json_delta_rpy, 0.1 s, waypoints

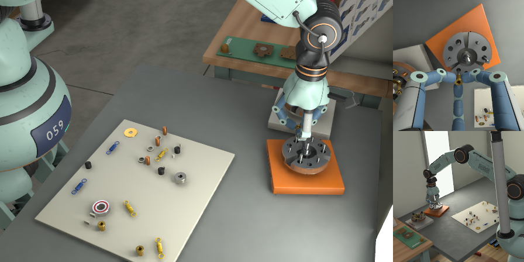R 622 119 88, 0 0 -100, -68 -74 0, 11, tips 0 -14 132, 12 7 133, -12 6 132. Base. Camera 639 -614 717, -24 70 -67, 95 32 0

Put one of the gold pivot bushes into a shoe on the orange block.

{"arm": {"position": {"x": 0.0, "y": 0.0, "z": -2.0}, "rotation": {"roll": -0.1, "pitch": 0.2, "yaw": 0.0}, "grip": 0.06, "thumb": {"thumb_x": 0.0, "thumb_y": 0.5, "thumb_z": -0.6}, "index": {"index_x": -1.0, "index_y": -2.0, "index_z": -1.0}, "middle": {"middle_x": 1.6, "middle_y": -0.6, "middle_z": -1.3}}, "base": {"forward": 0.1, "left": -0.2, "turn_left": 0.0}}
